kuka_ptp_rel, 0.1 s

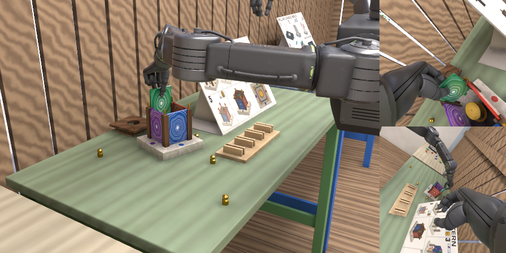R joints 164 69 -138 97 138 -81 -38, 422 -319 383, 0 0 -100, 45 89 0, 21, tips 12 23 104, 20 56 105, 6 56 105, -8 33 55, -18 33 50. L joints 94 19 -95 77 72 -55 37, 638 -6 166, 3 0 -100, -88 47 -3, 1, tips 13 -30 104, 20 -44 106, 6 -44 106, -8 -36 48, -18 -35 44. Torso joints 731. Base. Camera 30 973 502, 43 -83 -36, -89 -46 -1

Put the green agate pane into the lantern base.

R: PTP_REL {A1 0.08, A2 -0.53, A3 0.27, A4 -0.70, A5 0.46, A6 -0.46, A7 -0.03}
R: GRIP(20.8)
L: PTP_REL {A1 -0.04, A2 -0.11, A3 -1.25, A4 0.11, A5 -0.45, A6 1.03, A7 0.78}
L: GRIP(0.6)
SET_torso({t1 -4.8})
